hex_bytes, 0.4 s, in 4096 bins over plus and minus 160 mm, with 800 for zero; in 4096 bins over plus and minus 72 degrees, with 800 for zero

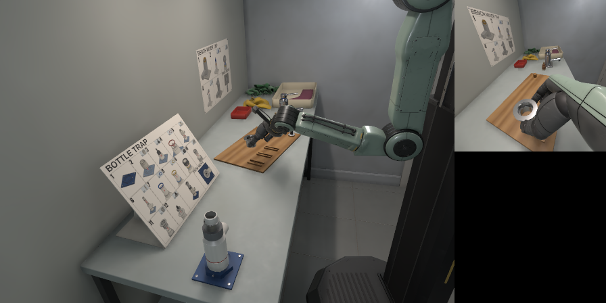R 60 495 1012, -60 75 28, 41 0 91, 19, tips 19 30 149, 20 82 150, 8 54 76, -13 51 67. Base. Camera 617, -5 47 88, 100 10 0

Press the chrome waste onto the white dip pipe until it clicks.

92435C7758FC8156EBF90800800800800800800800800800800800800800800800
